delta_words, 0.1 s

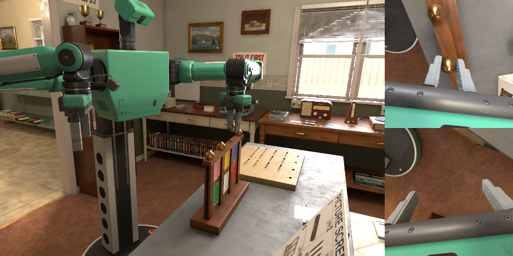R -289 207 671, 0 100 0, 20 0 -98, 110. L 153 239 938, -1 100 0, 62 1 -79, 25. Base. Camera 527, 0 25 97, 100 -1 0

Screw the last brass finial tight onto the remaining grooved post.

R right 0 L left 4 down 4 near 11 ccw 4 close 25 B500500500
